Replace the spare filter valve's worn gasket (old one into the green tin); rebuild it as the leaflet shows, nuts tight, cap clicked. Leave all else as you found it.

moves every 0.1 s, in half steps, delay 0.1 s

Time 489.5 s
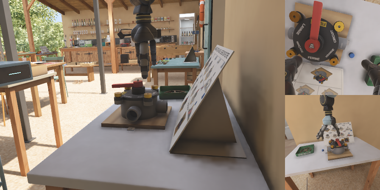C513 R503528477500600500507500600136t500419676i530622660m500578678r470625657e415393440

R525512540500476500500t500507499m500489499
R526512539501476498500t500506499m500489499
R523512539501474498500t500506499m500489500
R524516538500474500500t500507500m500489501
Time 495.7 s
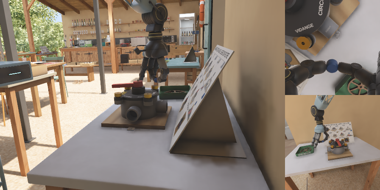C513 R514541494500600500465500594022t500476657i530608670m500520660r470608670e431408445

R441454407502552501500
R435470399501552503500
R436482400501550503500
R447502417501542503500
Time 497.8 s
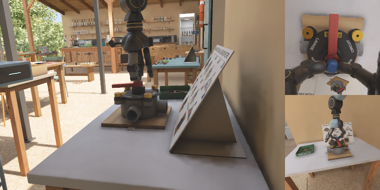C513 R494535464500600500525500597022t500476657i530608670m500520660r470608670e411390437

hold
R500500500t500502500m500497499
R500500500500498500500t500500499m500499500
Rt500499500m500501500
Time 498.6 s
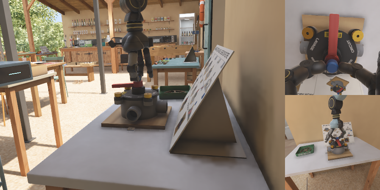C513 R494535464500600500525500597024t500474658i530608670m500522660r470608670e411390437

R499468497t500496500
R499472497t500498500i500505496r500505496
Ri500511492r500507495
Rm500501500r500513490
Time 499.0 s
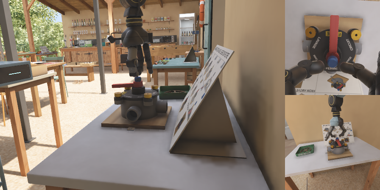C513 R494531463500600500525500597031t500471657i530609670m500526660r470608670e408388437

Ri500508494r500513490
Ri500505496
Rt500504501i500508493m500496500r500507494
Rt500505501m500495500
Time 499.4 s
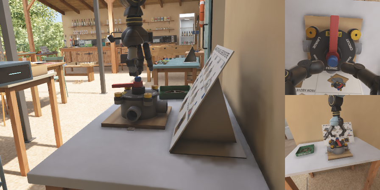C513 R494531463500600500525500597032t500471657i530617664m500526660r470620661e408388437

Rm500495500r500503497
Rt500504500m500495500
Rt500503500m500495500
Rt500503500
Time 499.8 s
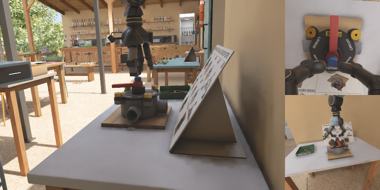C513 R494531463500600500525500597022t500475658i530622660m500521660r470623659e408388437

Rt500504500
Rt500500499
Rt500501498i500501499m500496498r500502498
Rt500501499i500503497m500499500r500503497
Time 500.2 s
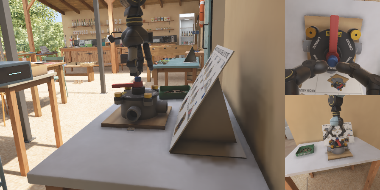C513 R494531463500600500525500597016t500479658i530622659m500517660r470622660e408388437

R500502500m500499500
R500506500t500503499i500501499m500496498r500502498
R500510500t500500501i500503497m500501500r500504496
R500510500t500501501i500504496m500502501r500505496
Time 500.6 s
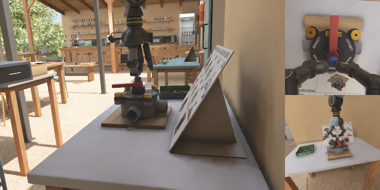C513 R494531463500600500525500597012t500479657i530621660m500515659r470620661e409388437

R500510500t500501501r500503497
R500512500r500505496
R499514502i500503497r500502498
R499518502t500501500m500502502
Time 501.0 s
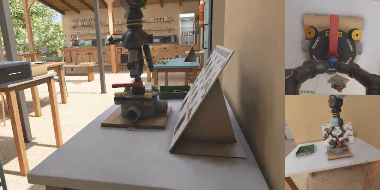C513 R494533463500600500525500597012t500480658i530621660m500516659r470623658e410389437

R500518500
Ri500503497
Rt500501500i500504496m500500501r500499501
R500500500t500503499i500502498m500497500r500495504
Ri500500499r500493506
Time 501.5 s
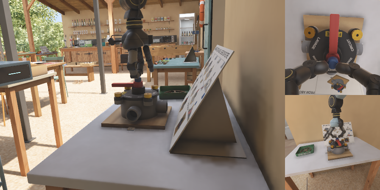C513 R494533463501600500525500597013t500480657i530619662m500516658r470624657e410389437

Ri500499500r500492506
R499502502t500502500r500492506
Rt500502500i500502498m500498500r500494505
Rr500495503
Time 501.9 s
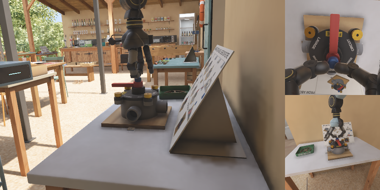C513 R494533463500600500525500597009t500481656i530613666m500514658r470616664e410389437

R496486502t500500503i500503498m500502503r500498501
R488458505t500488512i500508494m500514512r500505496
R464432509t500474517m500531518r500512491
R430424517t500469515i500505496m500534516r500511491
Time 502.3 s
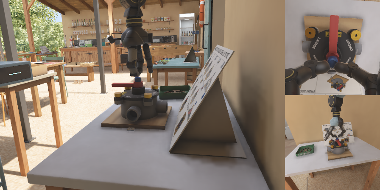C513 R494530463500600500525500597013t500480660i530614666m500516662r470613666e407387437

R401428523i500505495r500508494
R390432525i500505495
R395438524i500505495
R406448521
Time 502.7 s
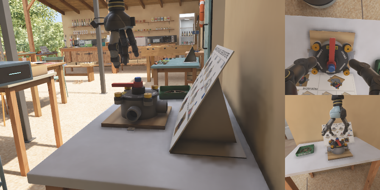C513 R477515468501600500525500597076t500450676i530621660m500549678r470625657e388375440

R433464516
R465482507t500499500
hold
hold
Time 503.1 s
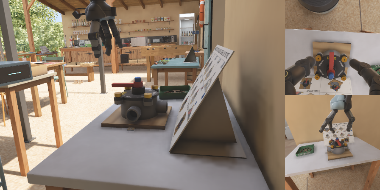C513 R462507471501600500525500597078t500448676i530624657m500550678r470625657e372369444

hold
hold
hold
hold
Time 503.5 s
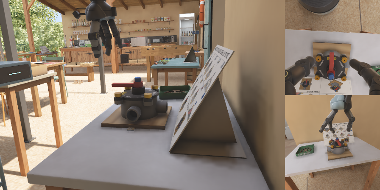C513 R463507471500600500525500597079t500447676i530624657m500550678r470625657e373369444

hold
hold
hold
hold
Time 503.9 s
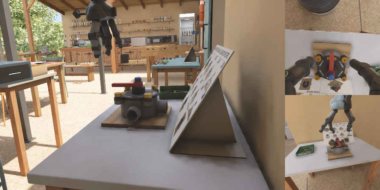C513 R463507471500600500525500597079t500447676i530624657m500550678r470625657e373369444

hold
hold
hold
hold
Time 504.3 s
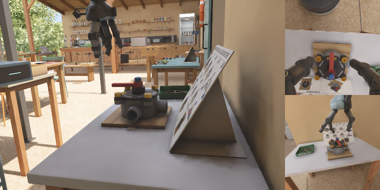C513 R463507471500600500525500597079t500447676i530624657m500550678r470625657e373369444

done
